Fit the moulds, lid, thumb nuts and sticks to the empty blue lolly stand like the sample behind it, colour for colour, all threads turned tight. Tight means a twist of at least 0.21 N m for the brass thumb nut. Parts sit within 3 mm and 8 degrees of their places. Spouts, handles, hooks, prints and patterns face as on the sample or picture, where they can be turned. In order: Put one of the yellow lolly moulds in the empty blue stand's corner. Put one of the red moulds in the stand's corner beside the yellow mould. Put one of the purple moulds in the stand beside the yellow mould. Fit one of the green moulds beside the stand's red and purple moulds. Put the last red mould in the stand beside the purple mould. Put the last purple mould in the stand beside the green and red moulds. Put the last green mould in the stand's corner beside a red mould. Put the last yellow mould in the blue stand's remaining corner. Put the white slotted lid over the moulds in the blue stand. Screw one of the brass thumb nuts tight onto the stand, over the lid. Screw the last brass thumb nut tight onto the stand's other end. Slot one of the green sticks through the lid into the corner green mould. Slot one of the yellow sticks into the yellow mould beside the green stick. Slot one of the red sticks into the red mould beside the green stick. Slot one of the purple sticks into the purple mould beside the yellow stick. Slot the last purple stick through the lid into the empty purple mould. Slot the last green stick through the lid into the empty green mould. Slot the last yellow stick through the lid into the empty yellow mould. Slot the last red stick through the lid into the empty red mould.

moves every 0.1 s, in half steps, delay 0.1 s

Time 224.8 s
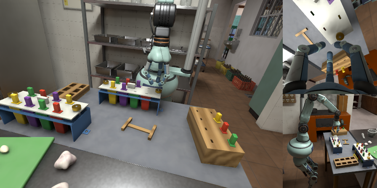C527 R525555381503600500597497525027t500478647i519511646m482510647e529443451

R563504433498464500500
R563504433498462500500
R563504433498464500500
R565504433498464500500
R565504431498462500500
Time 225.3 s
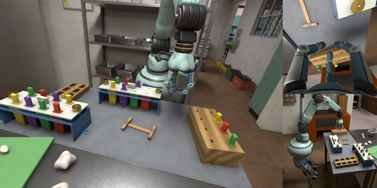C527 R542556363502600500582498557027t500478647i519511646m482510647e534451437

R563506431500462500500
R561506434500464500500
R563504433498464500500
R563504433498464498500
R563504431498464498500
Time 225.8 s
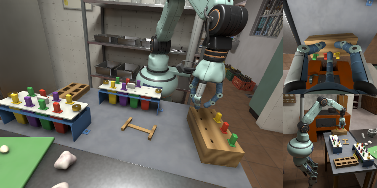C527 R559557344501600501558499582027t500478647i519511646m482510647e543464422

R565506431498464500500
R563508433498464500500
R557514441500468500500
R547520451500474500500
R528530469498484500500
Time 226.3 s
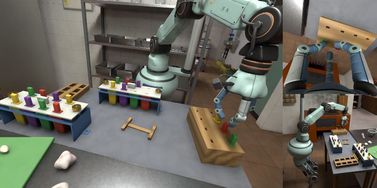C527 R574559328501600502531498595027t500478647i519511646m482510647e551481410

R511534485498492498500
R501520496
R500506500
hold
R500500500
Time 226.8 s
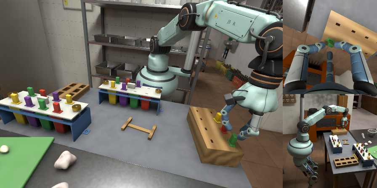C527 R577565324501600501523499597027t500478647i519511646m482510647e553489406

R500502500
R500510500
R500520500t500505500i496498500m505497500
R500524498
R500524498t500505500i496498500m505497500
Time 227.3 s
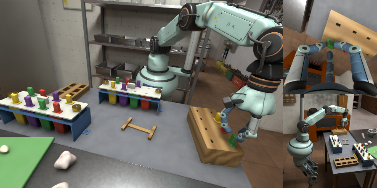C527 R577569324501600501524499597021t500482647i517510646m485509647e554490406

R500514500500500502500t500505500i496498500m505497499
R500504500t500505500i496498500m505497499
R500500500t500505500i496498500m505497500
Rt500505500i500500499m501500500
Rt500502499i497498498m504498498
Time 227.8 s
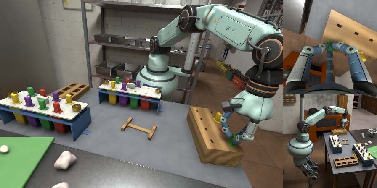C527 R577570324500600501524499597012t500487647i514508647m488506648e554491405

Rt500506496i490494495m510495494
Rt500510494i484491492m516491490
Rt500511494i483491491m517491489
R500496500i484492491
R500484500
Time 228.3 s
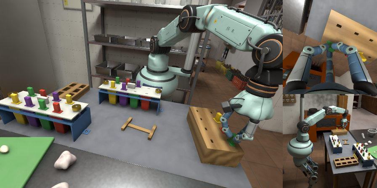C527 R577571324500600501524499597008t500489646i512506646m489505646e554491405

R500464500
R500436500
R498418502500502500500
R486416511500508500500
R472426522500516500500
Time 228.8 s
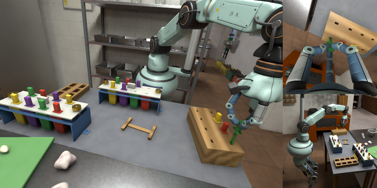C527 R577556324500600501525499597008t500490646i512506646m489505646e554488407

R455450536500524500500
R441476550502532500500
R434486555502536500500i484494491m517493489
R433490558500538500500
R433490558500538500500
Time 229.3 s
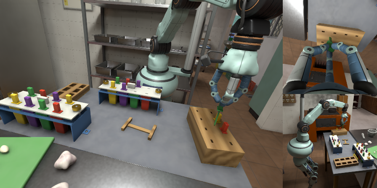C527 R563546336501600501550499587008t500490646i512507646m489505646e545469418

R434490555502536500500
R436490553502536500500
R436492553502536500500
R436492555502536502500
R434490555502536502500
